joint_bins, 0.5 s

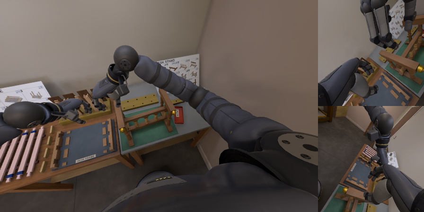R joints 57 10 -51 104 67 -86 -9, 442 87 416, 0 3 -100, 11 99 3, 40, tips 15 19 124, 24 74 125, 6 74 126, -10 40 66, -22 39 60. L joints 66 68 -76 128 51 -60 46, 474 218 349, 2 -1 -100, -94 35 -2, 38, tips 15 -20 124, 24 -73 125, 7 -73 125, -10 -40 66, -21 -39 59. Torso joints 911. Base. Head -18 55. Camera 119 -22 809, 55 -17 -82, -30 -95 0

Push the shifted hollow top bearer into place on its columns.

done
